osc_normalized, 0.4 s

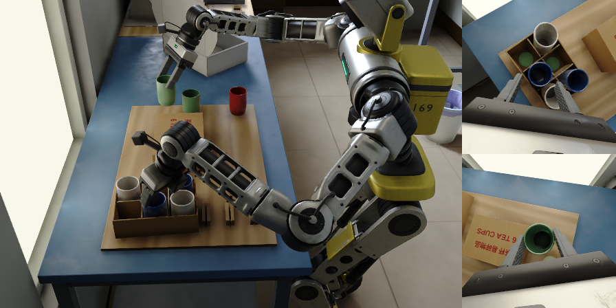R 598 -191 160, 48 30 -83, 53 -85 0, 56. L 539 274 128, 33 -26 -91, -62 -79 0, 66. Base. Camera 335 1071 860, 4 -79 -61, -100 -6 1

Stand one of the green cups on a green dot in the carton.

[-0.042, 0.457, 0.138, 0.001, 0.004, 0.141, 0.05, -0.318, 0.329, 0.187, -0.002, -0.002, -0.199, -0.20, 0.000, 0.000, 0.000]
